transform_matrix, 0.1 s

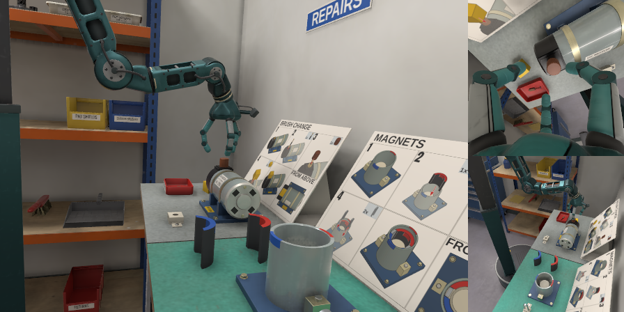R 454 -254 166, 0 0 -100, -98 18 0, 75, tips 0 -47 152, 39 23 152, -40 23 152. Base. Camera -402 -761 296, 87 47 -15, 49 -87 7
matrix: -0.182 -0.983 -0.003 0.454 -0.983 0.182 -0.002 -0.254 0.003 0.003 -1.000 0.166; gripper: 0.075; thumb: 0.000 -0.047 0.152; index: 0.039 0.023 0.152; middle: -0.040 0.023 0.152
base: 0.000 0.000 0.000

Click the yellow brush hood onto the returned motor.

matrix: -0.117 -0.993 -0.002 0.486 -0.993 0.117 -0.003 -0.218 0.003 0.002 -1.000 0.169; gripper: 0.076; index: 0.040 0.023 0.152; middle: -0.039 0.023 0.152
